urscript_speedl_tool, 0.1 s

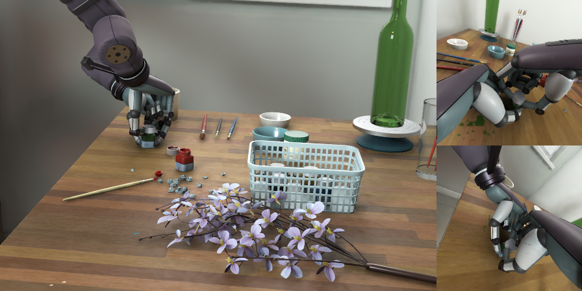R -134 447 1484, 4 100 5, 53 -6 85, 9, tips 17 24 121, 16 60 122, 7 35 71, -9 33 62, -22 33 56. L -124 458 1488, 11 63 -77, -99 0 -14, 14, tips 16 -15 139, 15 -49 142, 7 -37 66, -9 -36 58, -23 -36 52. Camera 473, 1 30 95, 100 -4 0

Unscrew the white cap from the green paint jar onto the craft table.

speedl(in_tool([0.000, -0.002, 0.000, -0.05, 0.09, -1.81]), a=5) # right
rq_move(255) # right
set_thumb([0.000, 0.000, 0.000]) # right
set_index([0.000, 0.000, 0.000]) # right
set_middle([0.000, 0.000, 0.000]) # right
set_ring([0.000, 0.000, 0.000]) # right
set_little([0.000, 0.000, 0.000]) # right
speedl(in_tool([0.001, 0.000, 0.001, 0.00, 0.00, 0.00]), a=5) # left
rq_move(255) # left
set_thumb([0.000, 0.000, 0.000]) # left
set_index([0.000, 0.000, 0.000]) # left
set_middle([0.000, 0.000, 0.000]) # left
set_ring([0.000, 0.000, 0.000]) # left
set_little([0.000, 0.000, 0.000]) # left
